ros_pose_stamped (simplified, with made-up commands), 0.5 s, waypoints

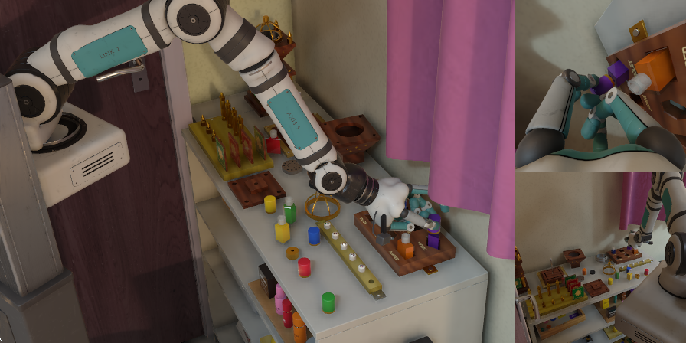R 545 -562 86, 60 -55 -58, 51 82 -25, 20, tips 0 -16 146, -21 7 87, -10 -14 112, -12 17 149, -39 -13 146. Base. Camera -594 -1286 1115, 57 61 -55, 69 -72 -8
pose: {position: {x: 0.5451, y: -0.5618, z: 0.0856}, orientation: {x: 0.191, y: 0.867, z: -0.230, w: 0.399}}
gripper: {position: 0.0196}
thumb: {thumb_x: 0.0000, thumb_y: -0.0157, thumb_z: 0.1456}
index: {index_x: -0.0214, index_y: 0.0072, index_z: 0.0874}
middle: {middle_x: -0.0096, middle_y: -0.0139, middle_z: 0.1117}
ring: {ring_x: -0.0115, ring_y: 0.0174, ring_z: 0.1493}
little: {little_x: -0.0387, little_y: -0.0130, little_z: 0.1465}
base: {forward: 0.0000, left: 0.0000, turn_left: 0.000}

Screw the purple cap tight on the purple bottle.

pose: {position: {x: 0.5487, y: -0.5594, z: 0.0839}, orientation: {x: 0.351, y: 0.784, z: -0.343, w: 0.379}}
gripper: {position: 0.0047}
thumb: {thumb_x: 0.0000, thumb_y: -0.0027, thumb_z: 0.1379}
index: {index_x: -0.0201, index_y: 0.0066, index_z: 0.0934}
middle: {middle_x: -0.0115, middle_y: -0.0164, middle_z: 0.1048}
ring: {ring_x: -0.0014, ring_y: -0.0006, ring_z: 0.1390}
little: {little_x: -0.0386, little_y: -0.0130, little_z: 0.1464}
